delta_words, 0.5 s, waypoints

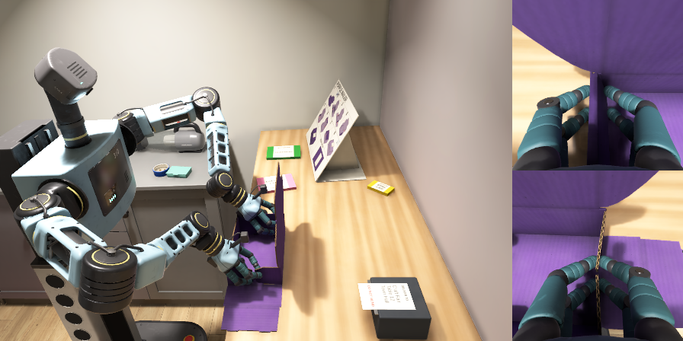R -77 762 740, 62 78 -3, -5 0 -100, 0, tips 19 -5 130, 19 7 130, -19 6 130, -19 -6 130. L -8 759 949, 71 70 -8, -11 -1 -99, 14, tips 18 15 130, 19 -15 130, -19 -15 130, -19 22 130. Base. Camera 1643, -5 51 86, 100 9 0

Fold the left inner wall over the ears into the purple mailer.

R right 1 down 2 away 1 tipaway 0t499523485i500465474m501466474r500534474 L down 4 tipright 1 close 14t500492496i500518492m500517493r500489498 B500500500
